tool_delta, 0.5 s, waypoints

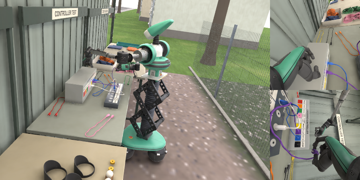R -109 645 2151, -84 43 34, -51 -40 -76, 0, tips 14 36 105, 25 56 107, 7 46 62, -11 44 56, -22 42 51. L -347 606 2008, 26 95 16, 55 -1 -84, 14, tips 17 -26 106, 17 -68 108, 6 -43 74, -10 -41 66, -21 -39 60. Base. Camera 1646, 5 36 93, 99 -13 0

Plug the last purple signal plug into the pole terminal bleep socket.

R532517487471484454499t506509495i496489492m500499500r499500500l501500500 L500500500500500500501t500500500i500500500m500500500r500500500l500500500 B500500500
